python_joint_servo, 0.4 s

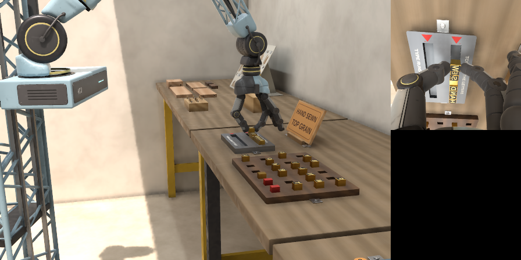R joints -21 44 2 105 -2 31 8, 662 249 38, 0 0 -100, 96 28 0, 15, tips 0 -21 176, 30 101 174, 0 17 178, -30 95 176. Torso joints 555. Camera 629 -1322 402, -10 97 -23, 99 9 -3
arm.servo_j([-0.369, 0.770, 0.031, 1.833, -0.042, 0.541, 0.144])
arm.gripper.move(0.015)
arm.move_thumb(0.000, -0.021, 0.176)
arm.move_index(0.030, 0.101, 0.174)
arm.move_middle(0.000, 0.017, 0.178)
arm.move_ring(-0.030, 0.095, 0.176)
torso.move(0.555)

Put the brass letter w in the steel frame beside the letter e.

arm.servo_j([-0.368, 0.778, 0.030, 1.834, -0.043, 0.532, 0.143])
arm.gripper.move(0.001)
arm.move_thumb(0.000, -0.016, 0.173)
arm.move_index(0.030, 0.100, 0.174)
arm.move_middle(0.000, 0.007, 0.174)
